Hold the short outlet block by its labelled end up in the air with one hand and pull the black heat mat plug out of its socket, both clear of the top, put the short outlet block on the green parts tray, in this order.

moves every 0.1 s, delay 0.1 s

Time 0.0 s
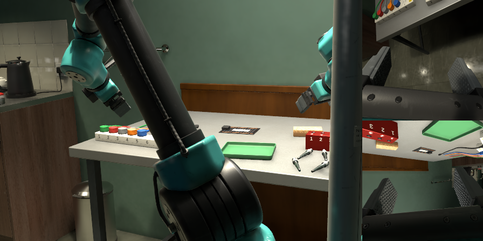C512 R599564578478559577407511465094 L455551552525558577556556439094

hold
R497500502501498498500 L503501505499500499500
R493501504502495496496 L507502513498501497495
R485502509505490491500 L514504526496501495500
R478502514508484486497 L520506537494501492496
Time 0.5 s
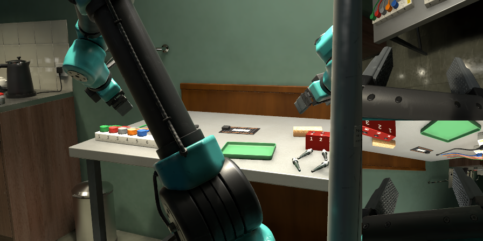C512 R596564579476558578409516461090 L457551556527559576557553438089

R472503517510480483500 L524509545492501491500
R468503518512478482496 L525511547492500491496
R467503519513478482500 L526513547491499492500
R467503519513479483497 L524515546491498493497
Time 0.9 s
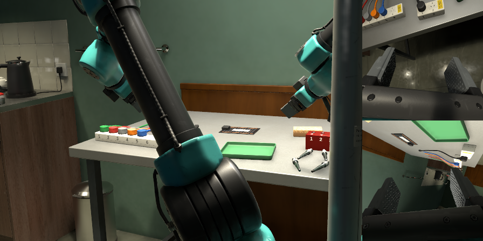C512 R584565586468553578432544441083 L467556575536564568562538432081

R465503520514478483500 L525518547491497494500
R465502520515478484496 L523519544491496494497
R465503520515478485500 L523520544491495495500
R464504519515478486496 L522522543491494496496
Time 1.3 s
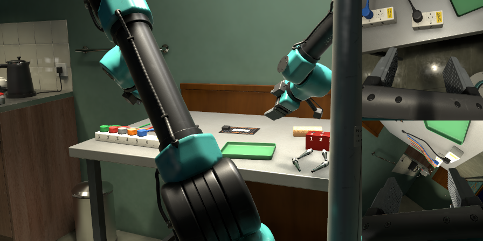C512 R567567596453546575473573438076 L479565597539571559569520431075

R464504520517478487500 L523524544492494496500
R464503520517478487496 L521525543493493497497
R463504521518477488500 L521527543493492497500
R463503521518478489497 L520527541493491498497
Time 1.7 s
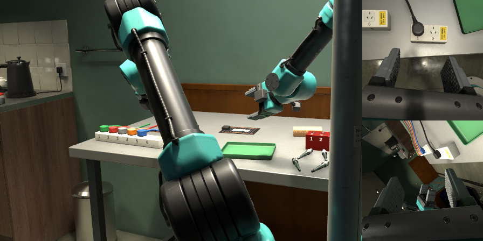C512 R551568605438539568508589455068 L489575615537576554577507436068

R464504520518479490500 L520528541494491498500
R466503518517480491500 L520528539495491498500
R475503514513484493500 L515524531497492499500
R484502510509490496500 L510516522498494500500
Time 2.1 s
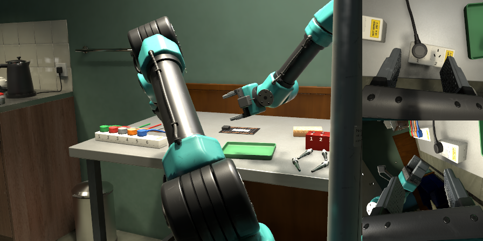C512 R536570613425535557530594483065 L497587632532580551584500446065

R492500505505495498500 L504508511
L501504504500499500500
hold
hold
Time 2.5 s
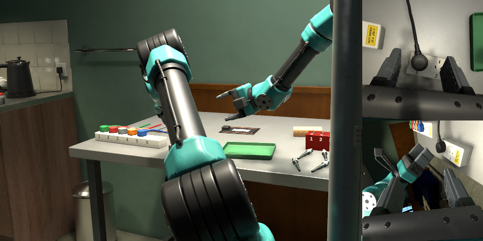C512 R534570614423533555533594488065 L498589635531580551586500449065

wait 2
L501504501500500500497
L501509502500500500494
L502516503
L502521504500500500495
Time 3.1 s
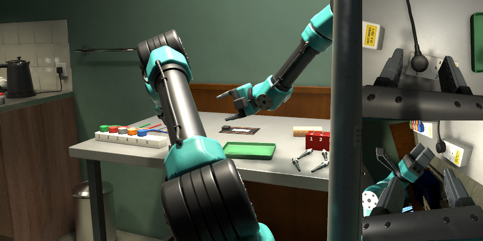C512 R535570614423533555533594488065 L498592635531580552586500449059

L503523504
L502518504
L502512503
L501507502
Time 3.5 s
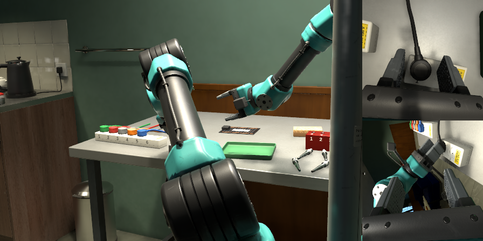C512 R535570614423533555533594488065 L499601637531580551586500449054

L501503501
L501500500500500500497
hold
L500500500
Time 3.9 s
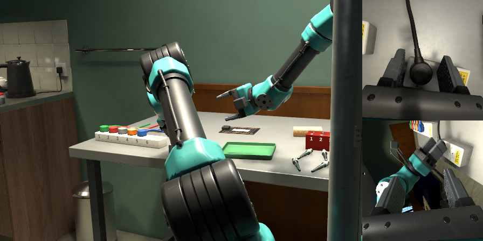C512 R535570614423533555532594488065 L500602637531580551586500449051

L500500500500500500460
L500500500500500500460
L500500500500500500460
L500500500500500500490
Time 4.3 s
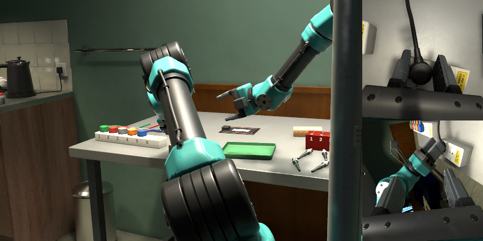C512 R535570614423533555532594488065 L500602637531580551586500449036

L500500500500500500490
L500500500500500500490
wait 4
R498502502 L500492500500499499500
R496503503 L499482500500498498500
R493505504 L498473501497495495500
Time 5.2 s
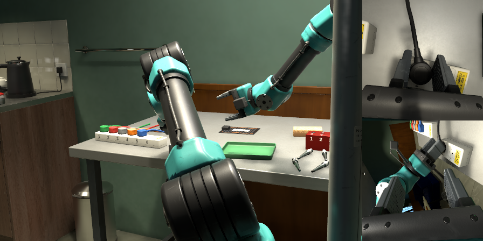C512 R534570614423533555532594488065 L500601637531580552586500449035

R490507506 L497469501495492491500
R486511508 L497472501494490488500
R485512509 L497477501493489487500
R487510508 L497482501493489487500
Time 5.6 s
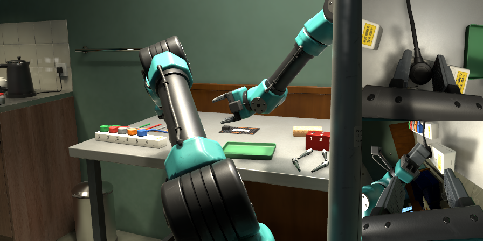C512 R529574617423533555532594488065 L499588637536579550591484461035

R490508506 L497482501494489488500
R493506504 L498487500496492492500
R496504503 L499492501498495495500
L500496500499498497500
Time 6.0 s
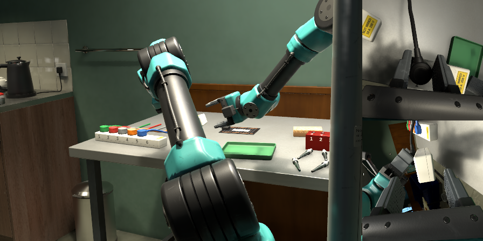C512 R525578620423534555533594488065 L498582638540577549592468475035

hold
R500500500
hold
R499501501
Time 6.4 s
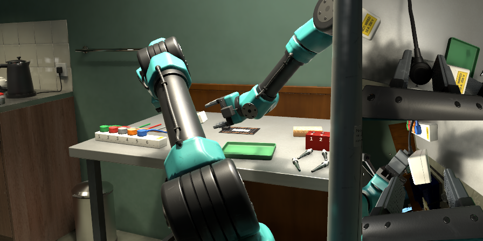C512 R525578620423533555532594488065 L498581638541577549591466477035

R495502504
R489503508500500500496
R481505513
R476507517500500500493
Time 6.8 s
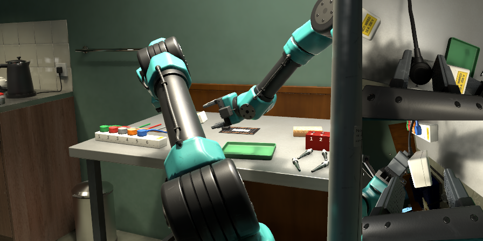C512 R522579623423533555532594488061 L498581638541577549591466477035

R476509518
R479508515501500500497
R484506511
R490504507
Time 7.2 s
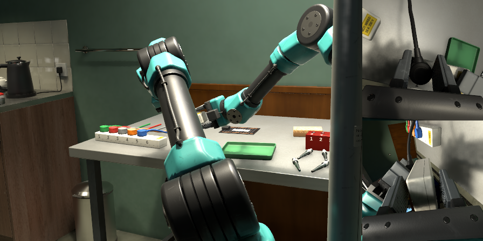C512 R513582629423533555533594489052 L498581638541577549591466477035

R496503503
R499500501
hold
R500500500500500500460
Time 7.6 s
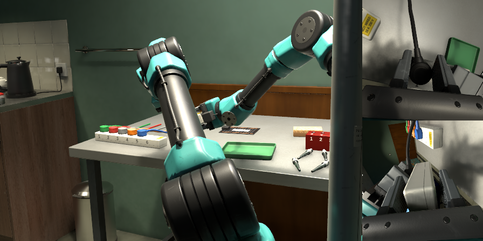C512 R510583631423533555533594489052 L498581638541577549591466477035

R500500500500500500460
R500500500500500500460
R500500500500500500460
hold
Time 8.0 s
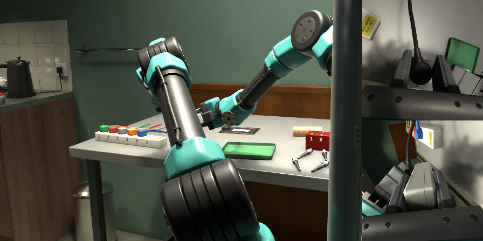C512 R510583631423533555532594489035 L498581638541577549591466477035

hold
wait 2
R501501500499500499500 L499497500
R501502500499500498500 L498495501
R502503500499500497500 L497492501
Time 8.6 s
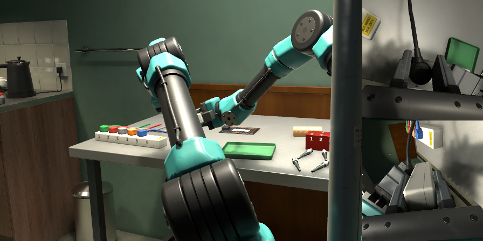C512 R510583631423533555533594489035 L498581638541577549591466477035

R502505499498500495500 L496490501
L495487501
R503508498 L493485501
L492481501
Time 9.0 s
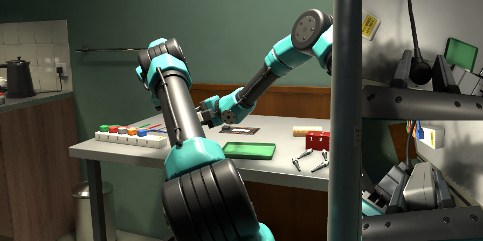C512 R510581631423533555532594489035 L497579638542577548591465477035

L491479502
L491479502
L496489500
L499496500
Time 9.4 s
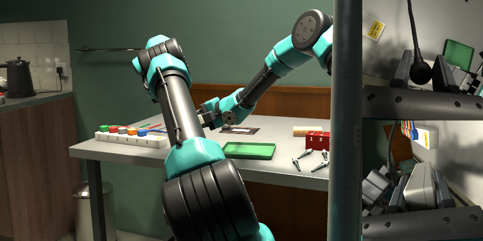C512 R511584631425538554537592487035 L495572639541577549591466477035

hold
hold
R506499498 L500501500501501501500
R514498495 L500502500501503503500
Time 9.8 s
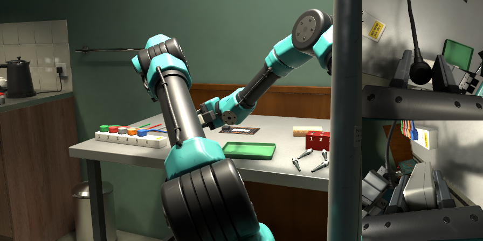C512 R511584631425538554537592487035 L494572639541577549591466477035

R527495491 L500502500503505506500
R536495487500498500500 L500504501504507508500
R542495486500495502500 L500505500505508509500
R542498488500491504500 L500510500505508510500
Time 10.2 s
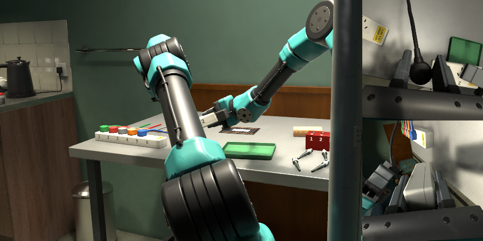C512 R524582626424537553537592488035 L495573639538578549591476467035

R539498490501488506500 L502516499505509510500
R533501492501485507500 L505525499505509510500
R527502493500484507500 L506535498504506508500
R525503494500484507500 L508542497503505505500
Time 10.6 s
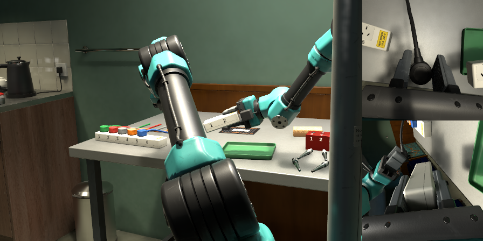C512 R539582622413530539531595495035 L496582639533580551589492454035

R521502496501485507500 L509544497502504504500
R519503497500487506500 L509542497502503504500
R513502497500491505500 L506532498502502503500
R508501498500494503500 L502523499
